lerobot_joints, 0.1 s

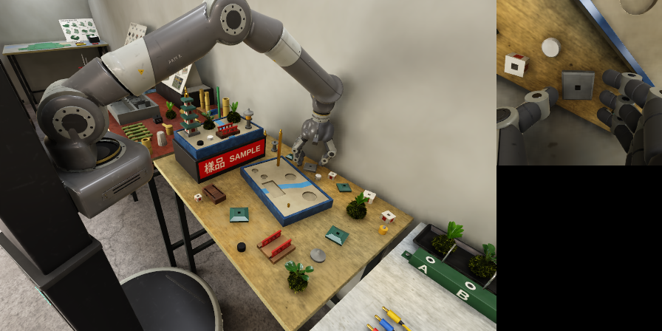R joints 30 60 -3 68 -8 60 -155, 659 -350 45, 5 5 -100, -21 98 4, 56, tips 0 -41 175, 30 39 178, 0 39 178, -30 39 178. Torso joints 782. Base. Camera -175 -585 581, 70 44 -56, 54 -84 0
{"j1.pos": 30.1, "j2.pos": 59.6, "j3.pos": -3.0, "j4.pos": 68.1, "j5.pos": -8.0, "j6.pos": 60.4, "j7.pos": -154.9, "grip.pos": 37, "thumb_x.pos": 0.0, "thumb_y.pos": -40.9, "thumb_z.pos": 175.5, "index_x.pos": 30.3, "index_y.pos": 38.6, "index_z.pos": 177.8, "middle_x.pos": 0.0, "middle_y.pos": 38.6, "middle_z.pos": 177.8, "ring_x.pos": -30.3, "ring_y.pos": 38.6, "ring_z.pos": 177.8, "t1.pos": 782.2, "forward.pos": 0.0, "left.pos": 0.0, "turn_left.pos": 0.0}

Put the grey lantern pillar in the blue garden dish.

{"j1.pos": 30.2, "j2.pos": 60.1, "j3.pos": -2.9, "j4.pos": 67.9, "j5.pos": -7.9, "j6.pos": 60.0, "j7.pos": -154.8, "grip.pos": 37, "thumb_x.pos": 0.0, "thumb_y.pos": -41.0, "thumb_z.pos": 175.6, "index_x.pos": 30.3, "index_y.pos": 39.1, "index_z.pos": 177.7, "middle_x.pos": 0.0, "middle_y.pos": 39.1, "middle_z.pos": 177.7, "ring_x.pos": -30.3, "ring_y.pos": 39.1, "ring_z.pos": 177.7, "t1.pos": 782.1, "forward.pos": 0.0, "left.pos": 0.0, "turn_left.pos": 0.0}
